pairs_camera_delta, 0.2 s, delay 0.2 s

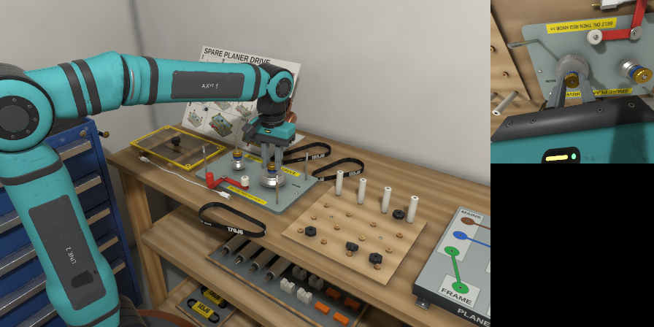R 72 0 1039, 4 86 51, -85 -24 47, 25. Camera 612, -5 -86 -51

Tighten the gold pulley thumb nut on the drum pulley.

position x=+1 y=+0 z=+1 rotation rx=+2.4 ry=+53.2 rz=+31.4 grip=-25
